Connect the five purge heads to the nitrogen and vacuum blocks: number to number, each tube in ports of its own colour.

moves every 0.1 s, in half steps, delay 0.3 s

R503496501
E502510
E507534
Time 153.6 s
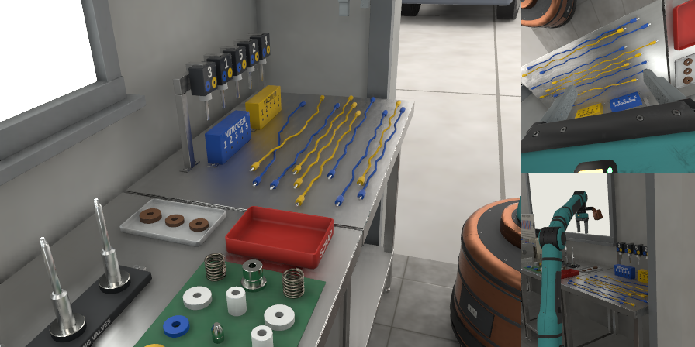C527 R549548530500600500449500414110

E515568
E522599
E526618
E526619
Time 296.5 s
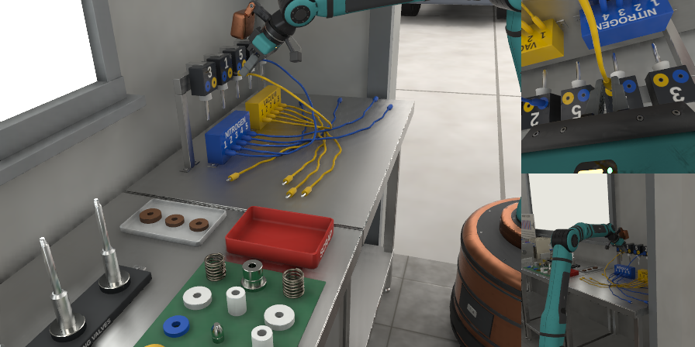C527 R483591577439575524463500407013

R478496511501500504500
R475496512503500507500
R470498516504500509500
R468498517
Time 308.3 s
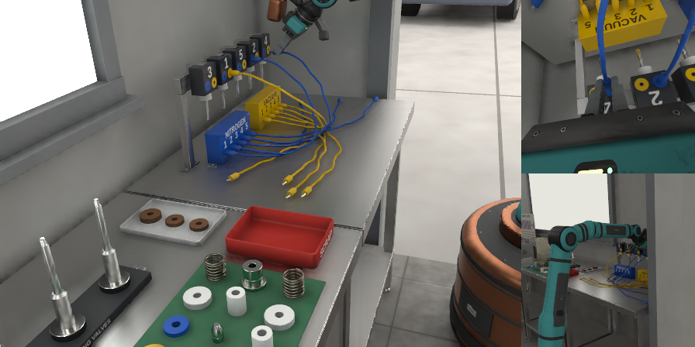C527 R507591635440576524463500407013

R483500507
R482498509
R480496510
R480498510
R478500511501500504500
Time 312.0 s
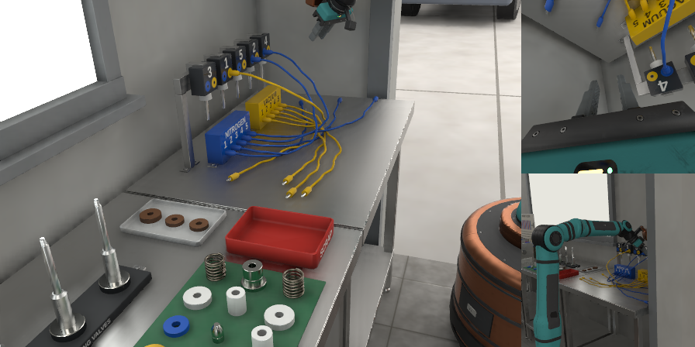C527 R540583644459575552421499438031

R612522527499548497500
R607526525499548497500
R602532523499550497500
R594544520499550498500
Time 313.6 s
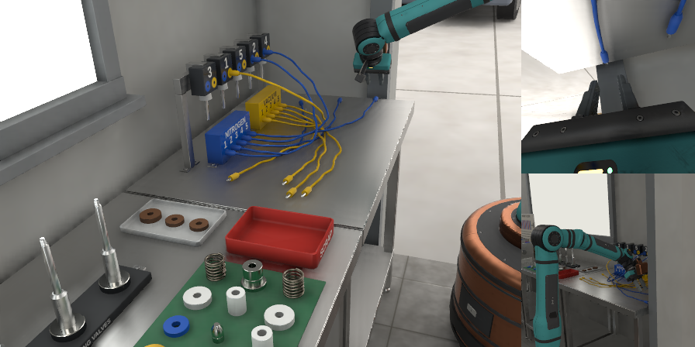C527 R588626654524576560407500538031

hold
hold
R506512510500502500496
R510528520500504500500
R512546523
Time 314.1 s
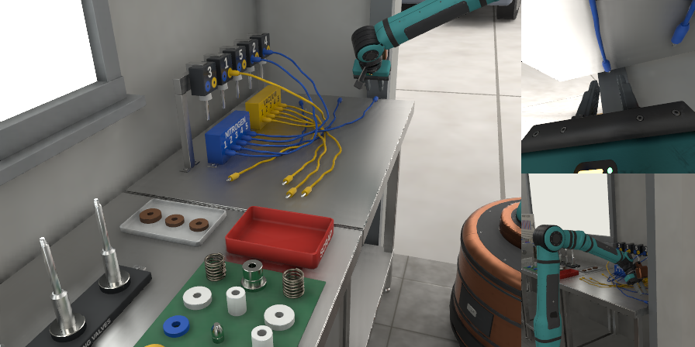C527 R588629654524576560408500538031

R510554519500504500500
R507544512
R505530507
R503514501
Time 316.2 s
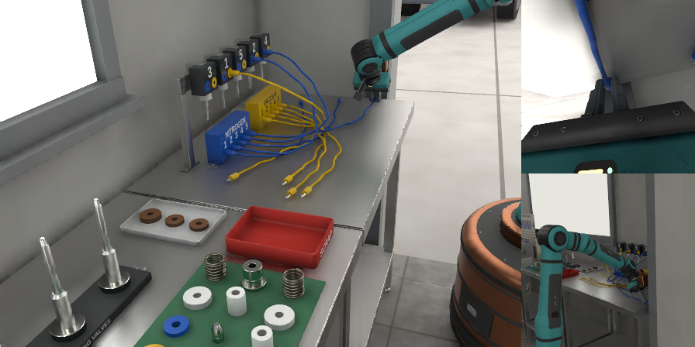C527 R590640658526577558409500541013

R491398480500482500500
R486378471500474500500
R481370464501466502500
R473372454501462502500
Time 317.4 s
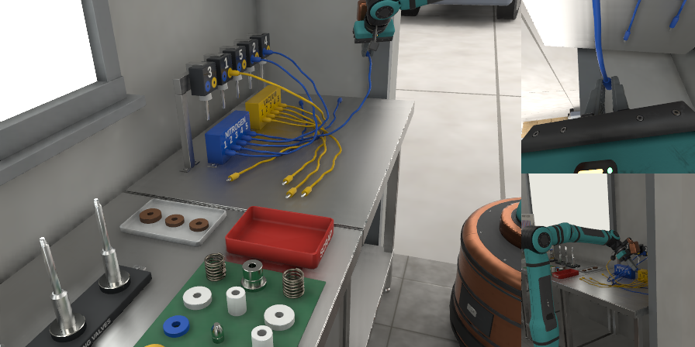C527 R576595637495577564400501492013

R419480382498452499500
R420480380497452501500
R420480380497452501500
R419478381499452502500
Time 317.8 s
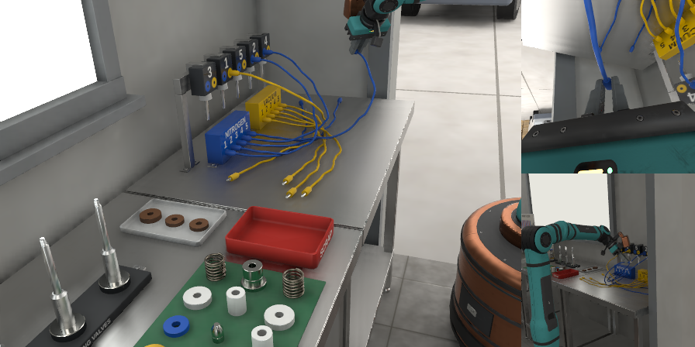C527 R563589617477576561407501464013

R415482384499452502500
R407486396499452502500
R398490410499452502500
R382496433499454501500
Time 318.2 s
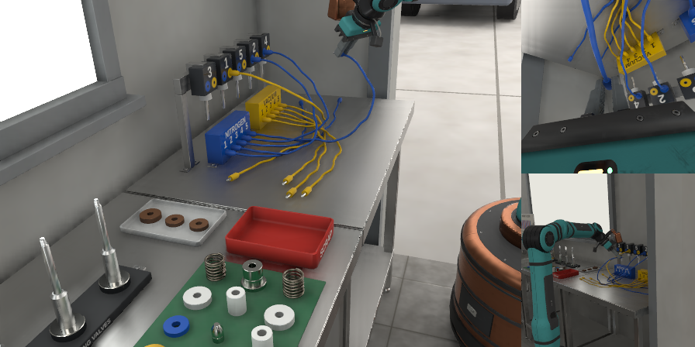C527 R549586597462577552420501440013

R370502457499456501500
R365510488498460501500
R366514514498464501500
R370518533498470501500
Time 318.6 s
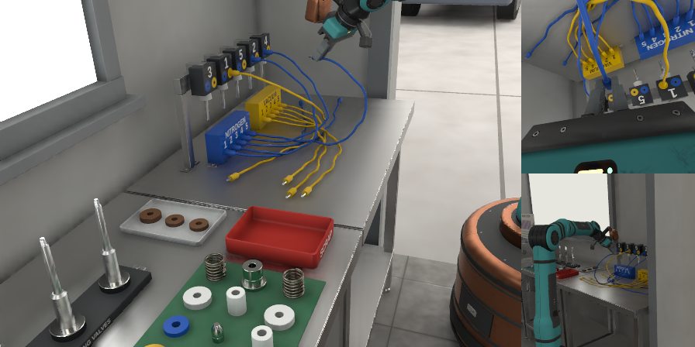C527 R531584582449577539440501420013

R376522541499476503500
R390522543499484503500
R408520539
R433512531
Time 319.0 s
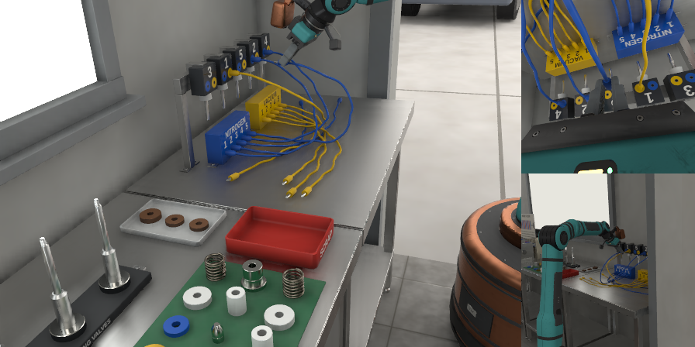C527 R507587583443577527458500409013

R454506521501498502500
R477500512
hold
hold
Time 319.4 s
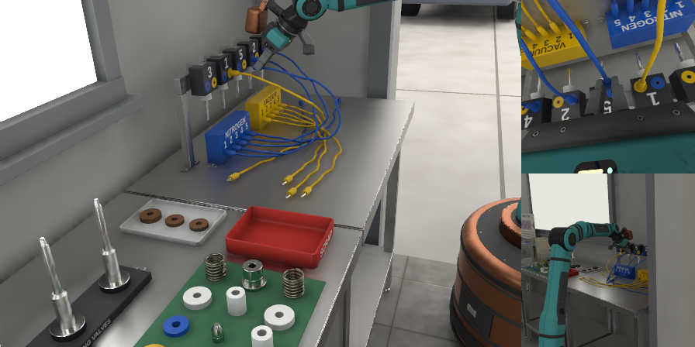C527 R492591589441577524462500407013

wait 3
R503496501
hold
hold
R497496503501500504500
R490496506503500507500
R484498508
R482498509
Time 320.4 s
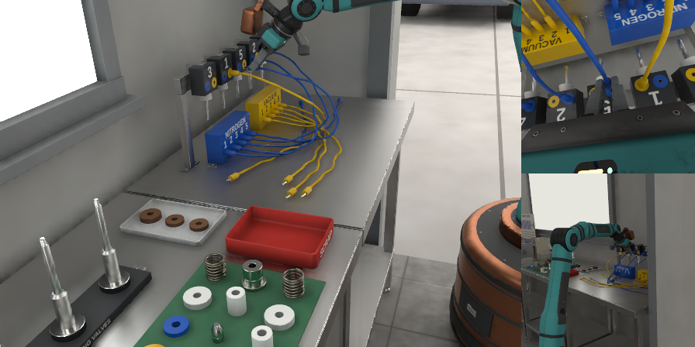C527 R490591590440576524463500407013

R482498509
R482496509
R478496511500500504500
R474496515501500508500
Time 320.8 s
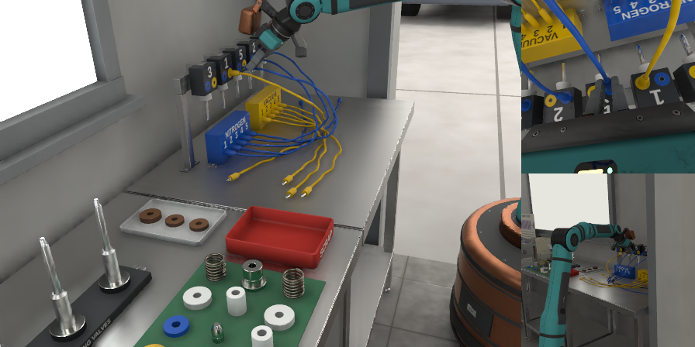C527 R487591592438574525463500407013

R470498516504500509500
R470496516504500509500
R470498516
R477498513
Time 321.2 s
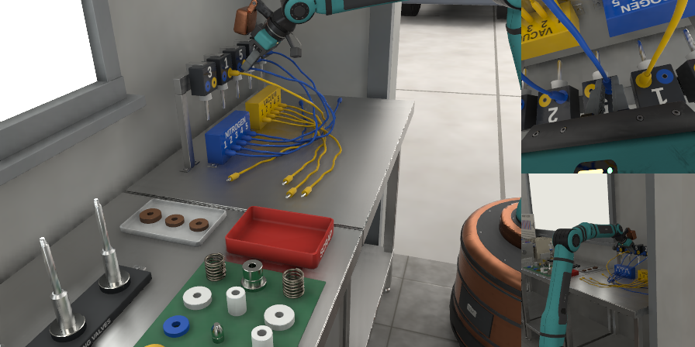C527 R484591593437574524463500407013

R488498507501500504500
R498496501500500500500
R504496499
R506496500
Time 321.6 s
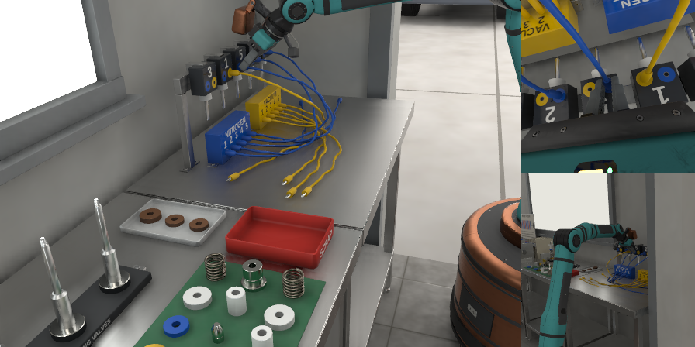C527 R483591593437574525463500407013

hold
R505496502500502500500
hold
hold
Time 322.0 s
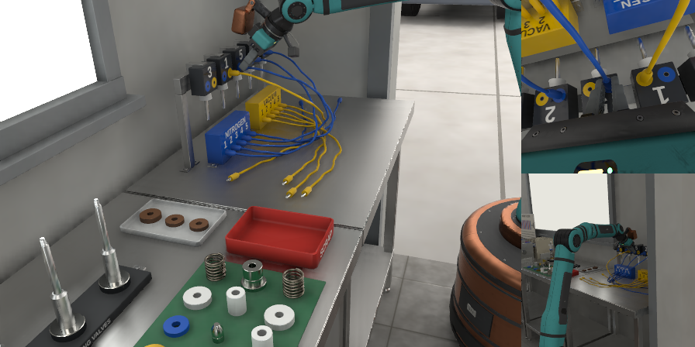C527 R483591593438574525464500407013

hold
R506496500500500500511
hold
R506496500
hold
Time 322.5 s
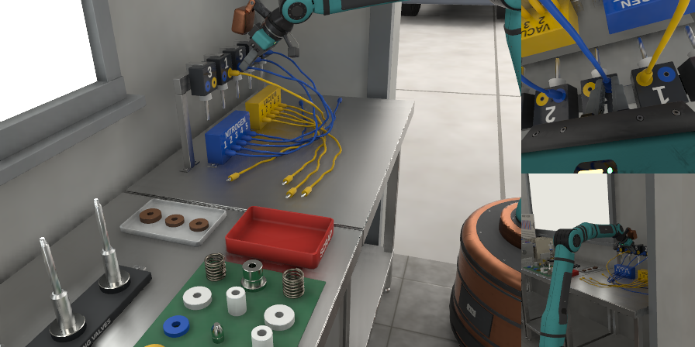C527 R483591593437574525463500407013

R508490499
R517474495
R534458476500496500507
R548446449500488500500
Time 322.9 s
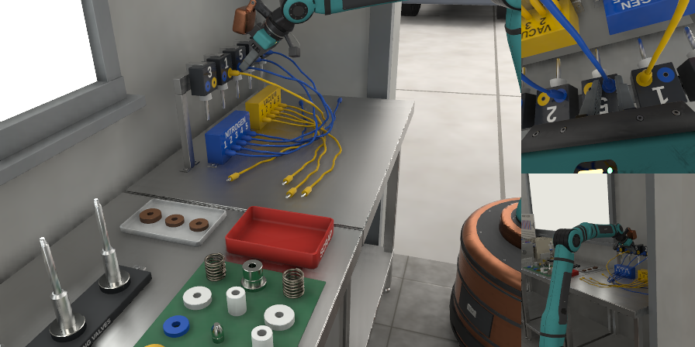C527 R483591593437574525463500407024

R555452416499476498500
R553464391499464498500
R549484374499456498500
R547496365498452499500
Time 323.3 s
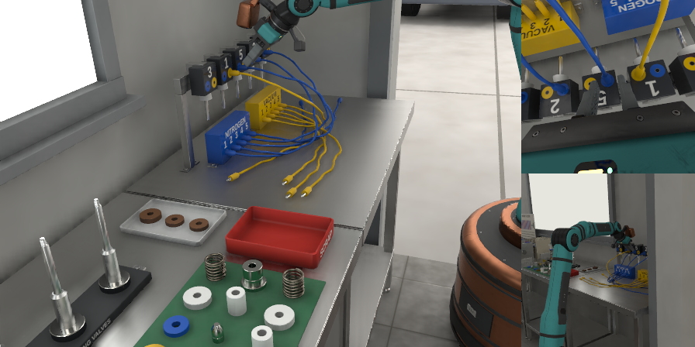C527 R487586589437574523465500406031

R546502363498452498500
R548508363498452498500
R547514363500450498500
R548516363500450498500
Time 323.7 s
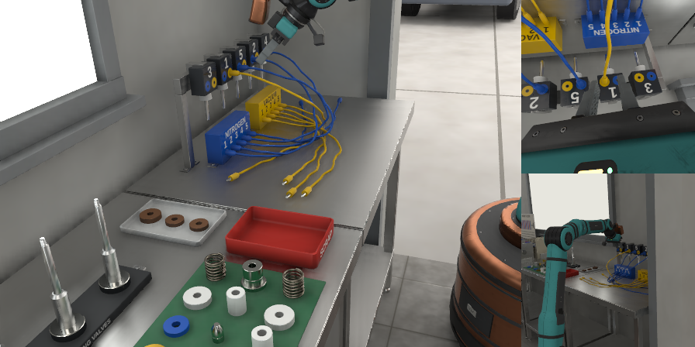C527 R496582569434575509488501401031

R548516362498450498500
R549518362498452498500
R549522364499452498500
R549528371499450497500
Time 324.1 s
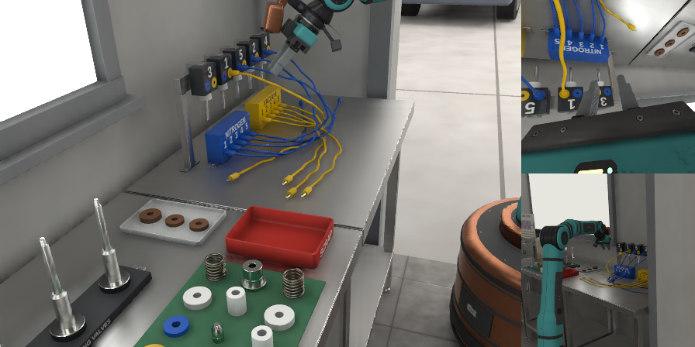C527 R503584546435575490516501401031

R548540379499450497500
R544554390498450499500
R539574405498452499500
R534596421498452499500
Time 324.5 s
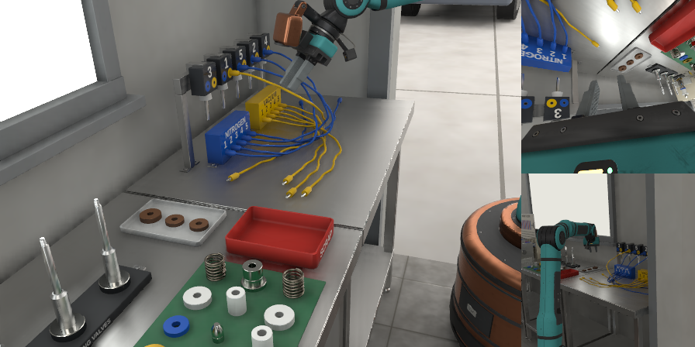C527 R511588523442576472543500410031

R528614445498454499500
R520628469500458500500
R516626490500468500500
R511614504500478500500
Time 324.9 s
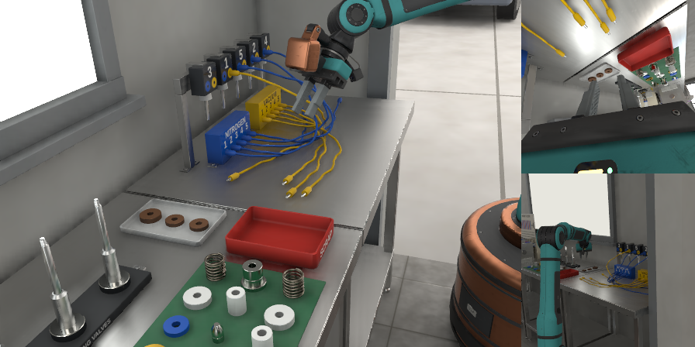C527 R518599505452577457567500426031

R510588510499486498500
R508562511
R507538507
hold
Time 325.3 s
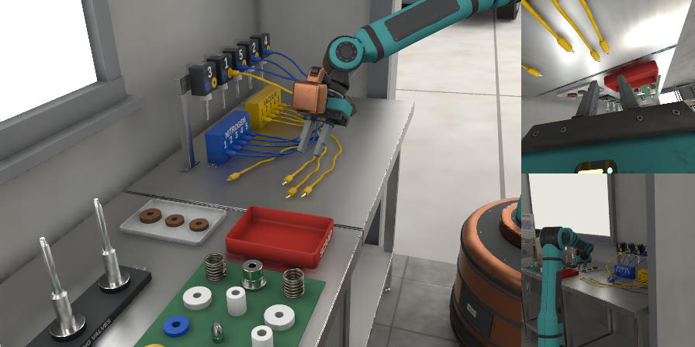C527 R521621502462577448581500441031

hold
hold
hold
R496510491500496500496
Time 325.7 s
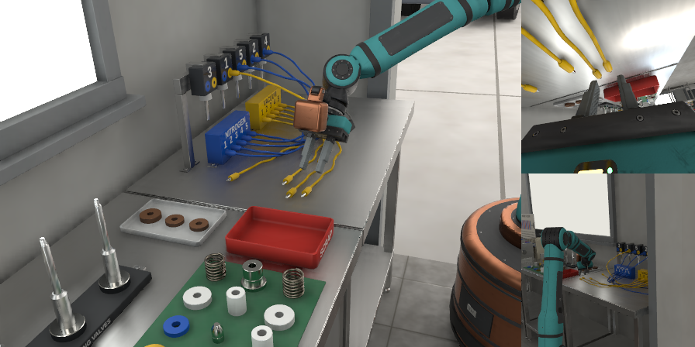C527 R522629503464577447583499444031

R491526480500490500500
R489544476500488500500
R491552479501488502500
R495544489
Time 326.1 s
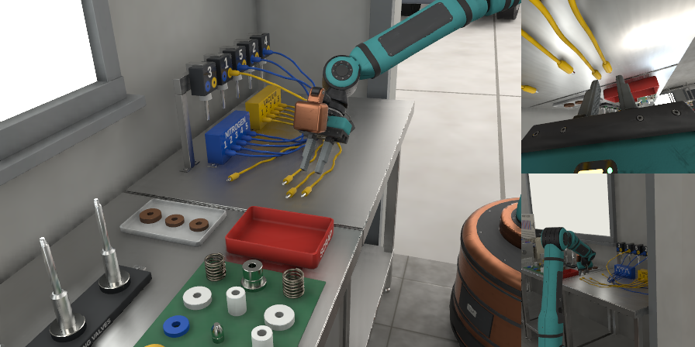C527 R521631502465577446583499445027

R499530494
R502514499
hold
hold
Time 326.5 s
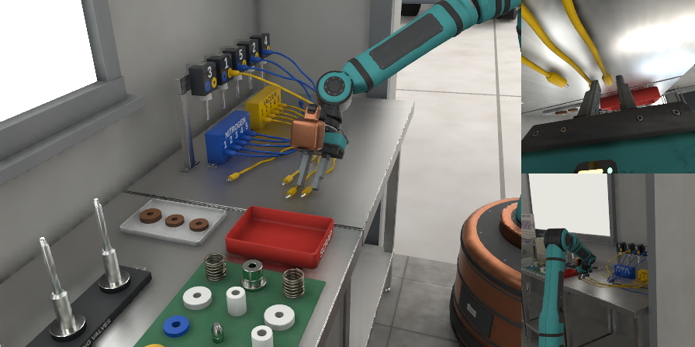C527 R519639499468577445587500450027

hold
R503498501500500500473
hold
hold
hold
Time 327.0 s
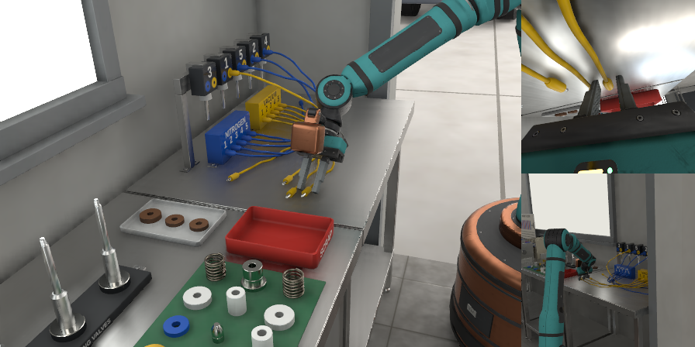C527 R519640499468577444587500450027

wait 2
R505480501500502500500
R511462503500506500500
R530450508500518500500
R548450514500530500500
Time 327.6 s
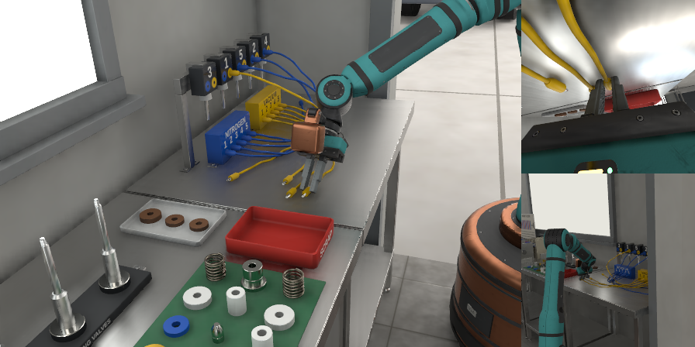C527 R520640499468577444587500450013

R563456522500540500500
R568462528500544500500
R567468536501546502500
R563468543501548501500
